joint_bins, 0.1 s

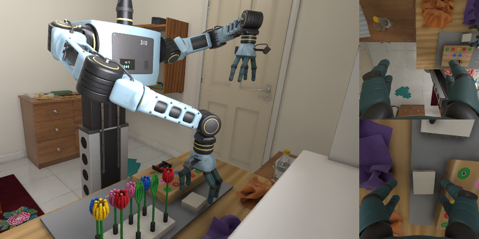R joints 71 13 -101 68 -102 70 54, 498 -39 72, 0 0 -100, -100 -10 0, 84, tips 19 -50 131, 19 50 131, -19 50 131, -19 -50 131. L joints 135 67 -118 108 -70 98 -52, 428 315 406, 0 0 -100, 0 -100 0, 112, tips 19 66 131, 19 -66 131, -19 -66 131, -19 66 131. Torso joints 787. Base. Camera 825 -554 465, -61 74 -27, 76 65 7

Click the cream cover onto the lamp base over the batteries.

127 127 127 127 127 127 128 164 128 128 128 128 128 128 128 128 128 128 128 128 128 128 128 128 128 128 128 255 128 128 128 128 128 128 128 128 128 128 128 128 128 128 128 128
